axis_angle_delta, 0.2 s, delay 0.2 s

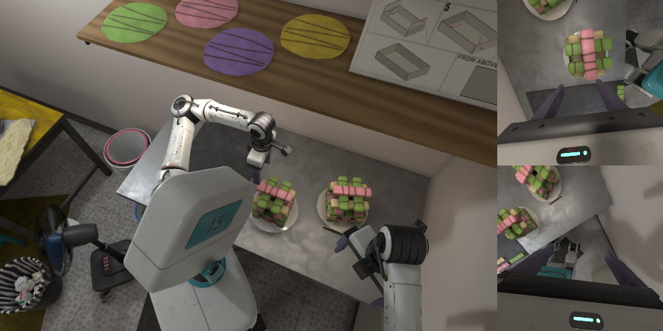R 383 -180 412, 0 0 -100, 0 -100 0, 128. L 365 263 233, 0 -1 -100, -77 -64 0, 80. Base. Camera 111 -200 1175, 20 46 -86, 89 -45 -3

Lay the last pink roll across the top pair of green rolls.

left position: -1.6 7.0 0.6; rotation: 0.78 0.61 -0.10 0.4
base: 0.0 0.0 0.0
